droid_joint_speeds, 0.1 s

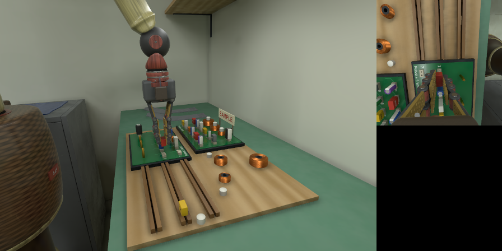R joints 0 17 34 101 -1 28 85, 534 4 92, 0 -1 -100, -99 -11 0, 14. Torso joints 263. Camera 511 -603 325, 16 94 -31, 98 -18 -4

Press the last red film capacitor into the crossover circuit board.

[0.00, 0.02, 0.00, -0.02, 0.05, 0.02, -0.05, 1.00, 0.000]
